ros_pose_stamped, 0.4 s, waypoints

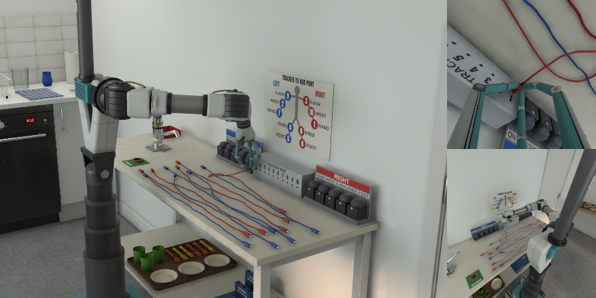R 644 -97 45, 24 8 -97, -26 96 2, 5, tips 0 -14 198, 5 4 197, -5 3 197. Base. Camera -709 -2044 838, 51 81 -29, 85 -53 0
pose: {position: {x: 0.6444, y: -0.0969, z: 0.0450}, orientation: {x: -0.131, y: 0.983, z: 0.025, w: 0.126}}
gripper: {position: 0.0049}
thumb: {thumb_x: 0.0000, thumb_y: -0.0142, thumb_z: 0.1979}
index: {index_x: 0.0054, index_y: 0.0036, index_z: 0.1973}
middle: {middle_x: -0.0049, middle_y: 0.0030, middle_z: 0.1974}
base: {forward: 0.0000, left: 0.0000, turn_left: 0.000}

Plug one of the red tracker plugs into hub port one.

pose: {position: {x: 0.6533, y: -0.0954, z: 0.0481}, orientation: {x: -0.138, y: 0.981, z: 0.025, w: 0.137}}
gripper: {position: 0.0455}
thumb: {thumb_x: 0.0000, thumb_y: 0.0187, thumb_z: 0.1839}
index: {index_x: -0.0296, index_y: -0.0173, index_z: 0.1753}
middle: {middle_x: 0.0301, middle_y: -0.0171, middle_z: 0.1754}
base: {forward: 0.0001, left: 0.0002, turn_left: 0.000}
